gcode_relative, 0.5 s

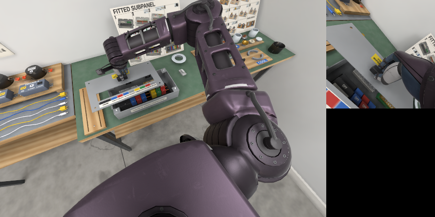R 547 -52 977, -6 -2 -100, 100 8 -6, 7, tips 13 29 104, 18 49 105, 3 48 104, -10 46 103, -24 47 92. Base. Camera 108 -36 1379, 41 -23 -88, -50 -87 0

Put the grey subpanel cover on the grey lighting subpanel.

G91 G1 X-0.7 Y-0.2 Z0.4 A0.0 B0.0 C0.0 S0.0
M100 (base) -29.0 -22.3 -7.2
